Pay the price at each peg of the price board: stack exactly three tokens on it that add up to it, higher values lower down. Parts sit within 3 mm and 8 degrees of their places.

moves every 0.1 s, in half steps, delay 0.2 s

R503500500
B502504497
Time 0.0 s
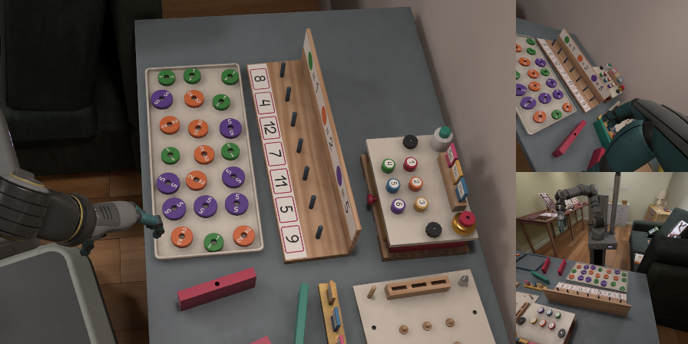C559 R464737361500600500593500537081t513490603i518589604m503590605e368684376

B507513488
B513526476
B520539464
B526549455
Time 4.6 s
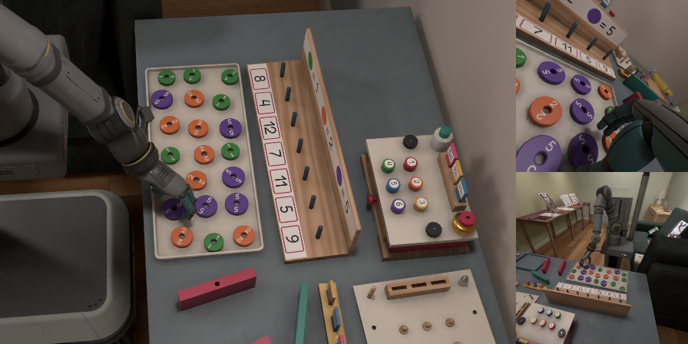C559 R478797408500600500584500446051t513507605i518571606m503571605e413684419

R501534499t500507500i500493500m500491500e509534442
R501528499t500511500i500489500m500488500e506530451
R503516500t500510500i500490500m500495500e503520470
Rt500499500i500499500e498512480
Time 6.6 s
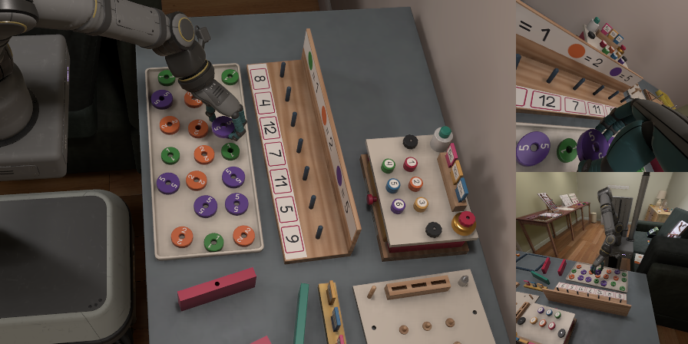C559 R506783449500600500580500441037t513513605i517563606m503563605e430689425

R583512625500506500500t500513498e615606525
R581514624501506499500e604608545
R579516618501506499500e591608560
R572516608501506499500e570594577
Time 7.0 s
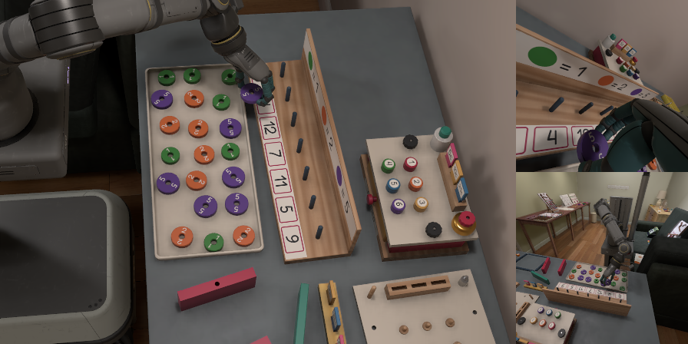C559 R518784467499600500578501438037t512513605i517563606m503563605e449704428

R561514593e556590573
R551510576499504499500e544602554
R533506548e531588528
hold
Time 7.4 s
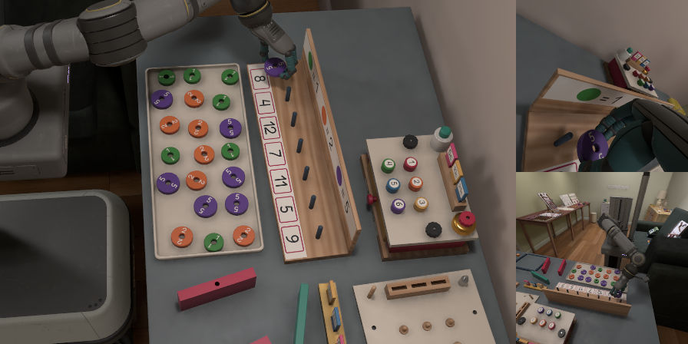C559 R528787484499600500577501436037t512513605i517563606m503563605e459720439

hold
R501498499
hold
hold
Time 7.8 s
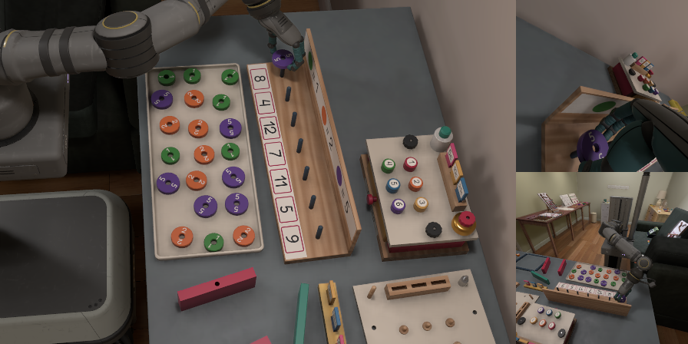C559 R531787487500600500576500435037t512513605i517563606m503563605e461727441

hold
hold
R500498497
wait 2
R501508499
R501520499
R501536499e506526500
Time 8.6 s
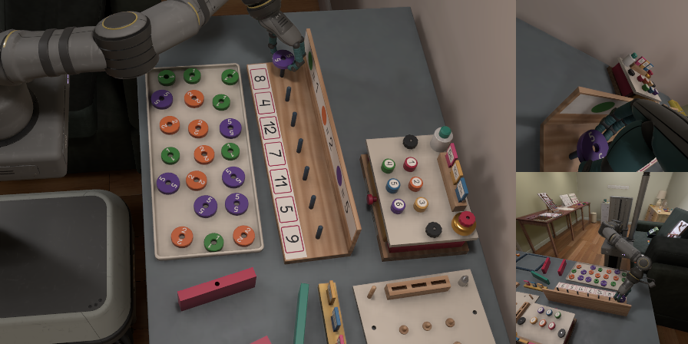C559 R531787486500600500576500435037t512513605i517563606m503563605e461727440

R501546499e506536497
R501550499e506538497
R501548499t501509499i500495499m501496499e504540496
R500536500t500503500i500498500m500499500
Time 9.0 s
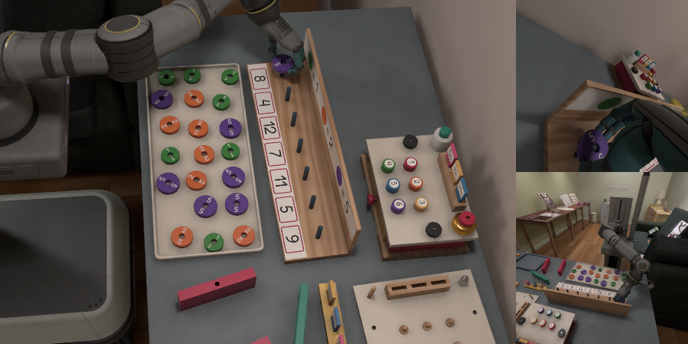C559 R531793486500600500576500435037t512513605i517563606m503563605e462732440

R500526500t500499500i500501500m500501500
Rt500499500i500501500m500501500
Rt500498500i500502500m500502500
Rt500498500i500503500m500503500
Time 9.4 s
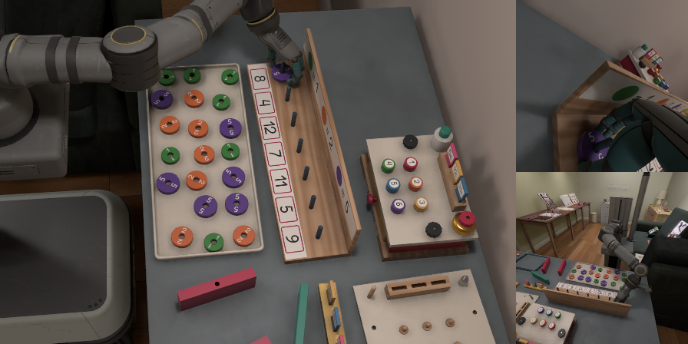C559 R531799486500600500576500435040t512511605i518564606m503564606e463736440

Rt500495500i500507500m500507500
Rt500496500
Rt501498500
R499490499
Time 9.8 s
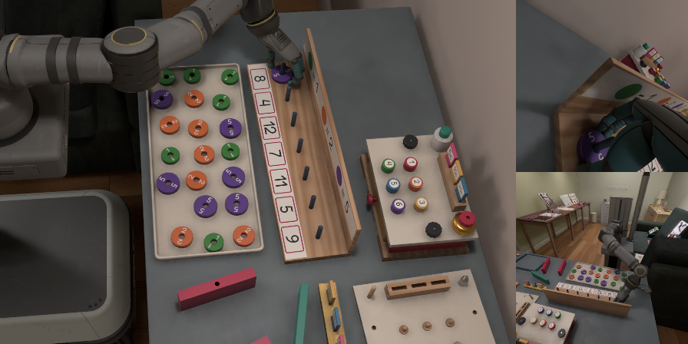C559 R531799486500600500576500435048t512508605i518569606m503569606e463736440

R499474499e497478500
R490456495t500501500e492456491
R476442489e488436484
R453440481m500499500e483432464
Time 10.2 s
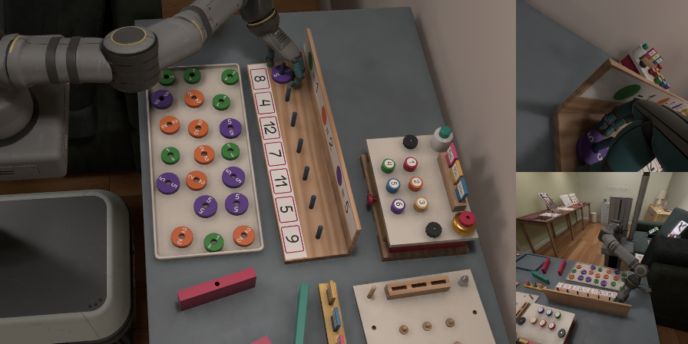C559 R531796486500600500576500435052t513507605i518571606m503571606e462733440

R429446473t500505500i500497500m500498500
R408460468t500501500i500499500
R393476463t500501500
R383494458i500499500
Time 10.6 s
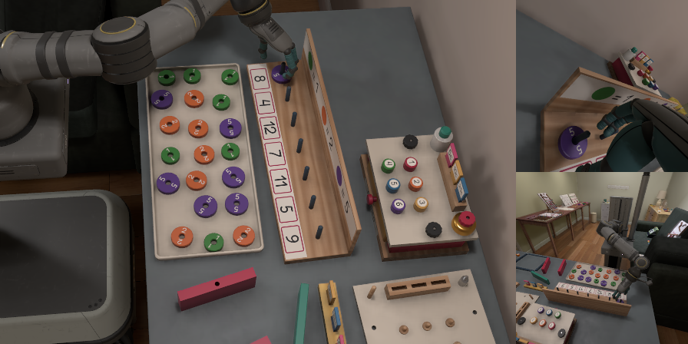C559 R523788484500600500576500435048t513509605i518570606m503570606e459723433

R377512458
R380530458
R386542461
R398546466
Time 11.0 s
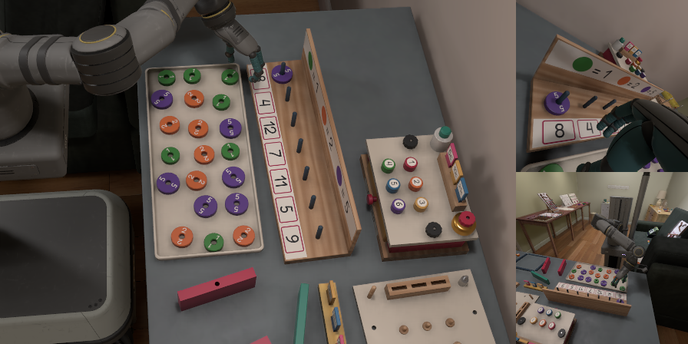C559 R505788478501600500576500435047t513509605i518569606m503569606e454717422

R413546471
R439536480
R465522489
R485510495
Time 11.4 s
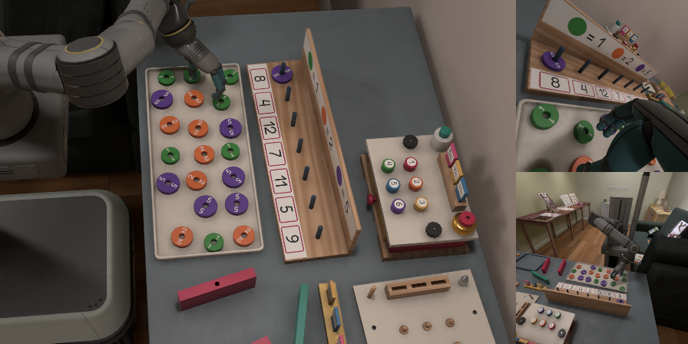C559 R489795472501600500576500435047t513509605i518569606m503569606e451716417

hold
hold
hold
R501516499
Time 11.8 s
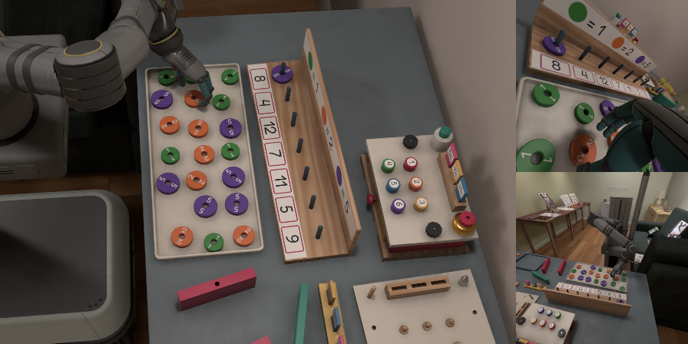C559 R485797471500600500576500435047t513509605i518569606m503569606e451716417

R501530499t500502500i500497500m500497500
R501536499t500507500i500492500m500491500
R501528499t500511500i500489500m500488500
R501516499t500502499i500498499m500499499
Rt500505499i500497499m500500499
